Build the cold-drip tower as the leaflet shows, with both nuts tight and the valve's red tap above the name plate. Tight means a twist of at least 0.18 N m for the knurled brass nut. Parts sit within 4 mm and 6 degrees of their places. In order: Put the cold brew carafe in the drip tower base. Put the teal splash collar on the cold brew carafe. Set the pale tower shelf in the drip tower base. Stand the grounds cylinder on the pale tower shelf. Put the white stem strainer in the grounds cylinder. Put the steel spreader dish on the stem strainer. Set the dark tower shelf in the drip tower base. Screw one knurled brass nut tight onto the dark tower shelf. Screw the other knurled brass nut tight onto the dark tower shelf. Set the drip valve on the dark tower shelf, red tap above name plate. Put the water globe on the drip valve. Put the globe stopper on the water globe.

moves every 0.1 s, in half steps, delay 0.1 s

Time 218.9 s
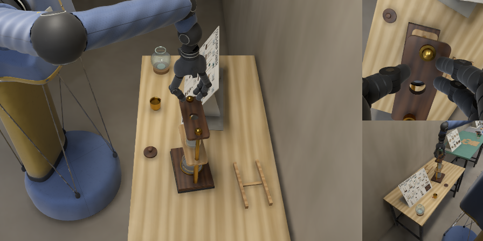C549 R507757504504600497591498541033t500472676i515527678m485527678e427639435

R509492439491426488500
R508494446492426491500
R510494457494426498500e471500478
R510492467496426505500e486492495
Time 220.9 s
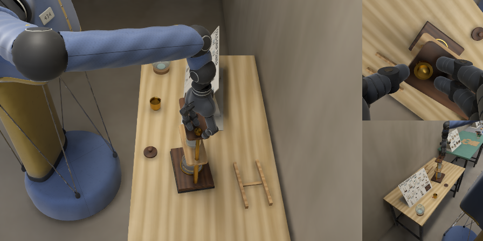C549 R514765473500600500434500575035t500470676i515528678m485527678e420644427

Rt500504500m500496500
Rt500504500i500496500m500496500
Rt500504500i500496500m500496500
Rt500504500i500496500m500496500
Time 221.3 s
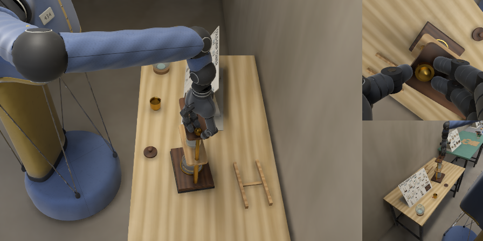C549 R514765472500600500434500575026t500475676i515524678m485523678e420644427

Rt500504500i500496500m500496500
Rt500504500i500496500m500496500
Rt500504500i500496500m500496500
Rt500499500i500501500m500501500
Rt500508497i500494498m500494498
R499498502499504502500t500517493i500487495m500487495
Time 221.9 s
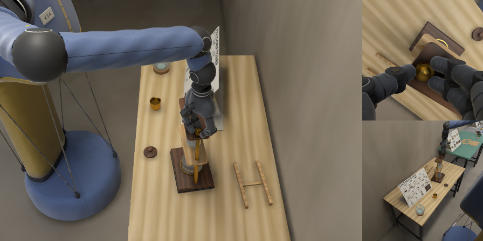C549 R514765472500600500434500575019t500479677i515520678m485519678e420644427

R499498502499532502500t500523490i500482493m500482493
R498498503500560500500m500482493
R496498502500572500500t500522490i500483493m500481492e500522487
R498496503500572500500i500484494
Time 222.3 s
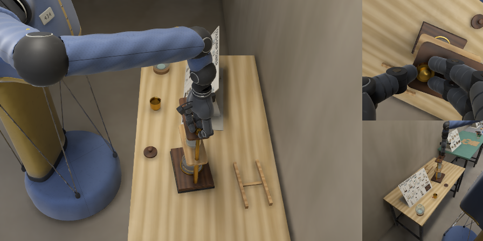C549 R514765472500600500459500591014t500481676i515516677m485519678e420646426

R500496503500546500500i500487495m500479492
R502498504500516500500
hold
hold
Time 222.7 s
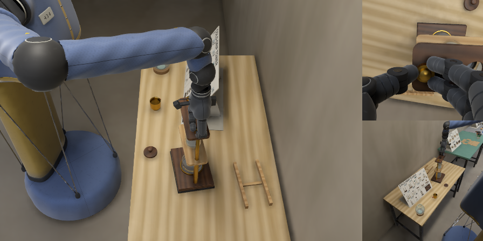C549 R513765472500600500485500599011t500483675i515515677m485518678e420648424

R502498504500528500500
R499498504500550500500e501512496
R499498504500538500500
hold
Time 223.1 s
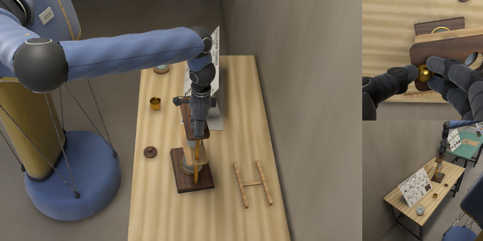C549 R513765472500600500506500600011t500483675i515514676m485518678e420649424

hold
Rt500516493i500492497m500484494
Rt500505498i500497499m500495498
Rt500499500i500501500m500501500
Rt500498500i500502500m500502500
Rt500498500i500504500m500503500
Rt500497500i500505501m500504500
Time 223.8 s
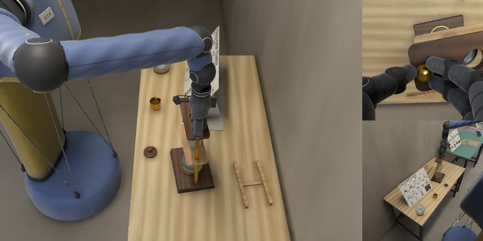C549 R513765472499600500509500600015t500480676i515514676m485520678e420649424

Rt500493500i500511502m500507500
Rt500492500i500512502m500505500
Rt500495501i500512502
Ri500505501
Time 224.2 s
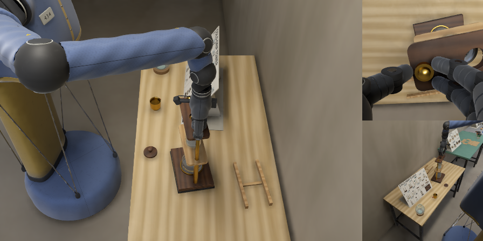C549 R514765472499600500509500600029t500473676i515523677m485526678e420649424

Ri500500501
Rt500501500i500498500
hold
hold
R494476511497496498500
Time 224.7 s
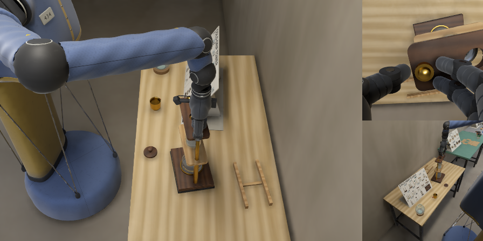C549 R514765472500600500509500600032t500472677i515527678m485526678e420649424

R490458523495490494500
R483456540493480492500
R476466552490472490500
R475474559490468487500
